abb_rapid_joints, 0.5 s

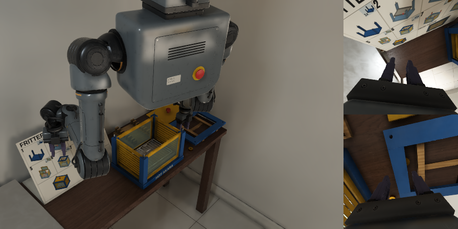R joints 6 1 28 58 4 -64 134, 381 -410 61, 0 0 -100, 25 -97 0, 60. L joints -17 8 -5 112 52 -97 115, 310 310 249, 0 0 -100, -34 -94 0, 32. Torso joints 775. Base. Camera -782 560 1195, 66 -50 -57, -56 -82 7
T_ROB_R: MoveAbsJ [6.3,1.0,27.9,58.3,4.2,-64.2,134.1], vmax, fine, tool0;
T_ROB_R: g_MoveTo 59.7;
T_ROB_L: MoveAbsJ [-16.9,7.5,-4.8,112.0,51.7,-97.2,115.3], vmax, fine, tool0;
T_ROB_L: g_MoveTo 32.3;
Set_torso [775.1];
Set_base [0.0,0.0,0.0];

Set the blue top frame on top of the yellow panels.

T_ROB_R: MoveAbsJ [10.7,3.1,28.2,45.4,4.3,-56.2,133.9], vmax, fine, tool0;
T_ROB_R: g_MoveTo 33.6;
Set_base [0.1,-0.1,0.0];
